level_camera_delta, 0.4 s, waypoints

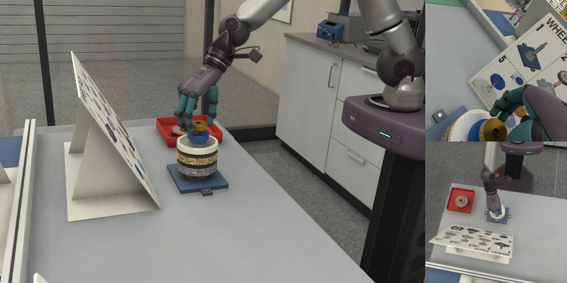R -16 358 952, 1 100 0, -76 1 -66, 48, tips 15 15 124, 24 79 125, 6 79 125, -10 40 66, -22 39 59. Base. Camera 504, 2 39 92, 100 -5 0

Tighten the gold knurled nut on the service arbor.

R499500501500389501500t500500500i499501500m500500500r500500500l500500499 B500500500
